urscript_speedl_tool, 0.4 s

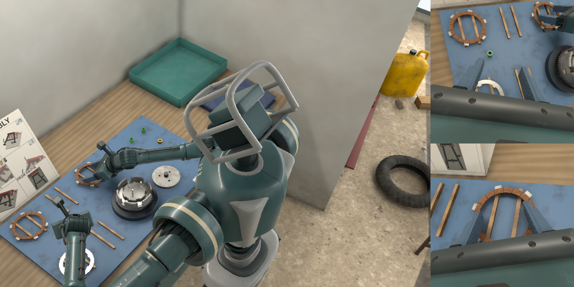R -349 1354 1116, -74 65 19, 25 0 97, 70. L -345 1236 811, -32 75 58, 87 -1 50, 62. Base. Camera 2233, 7 72 69, 100 -9 0

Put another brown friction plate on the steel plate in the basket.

speedl(in_tool([0.052, -0.039, -0.187, 0.10, 0.00, -0.08]), a=5) # right
rq_move(88) # right
speedl(in_tool([0.000, 0.000, 0.000, 0.00, 0.00, 0.00]), a=5) # left
rq_move(112) # left
set_base([0.000, 0.000, 0.000])
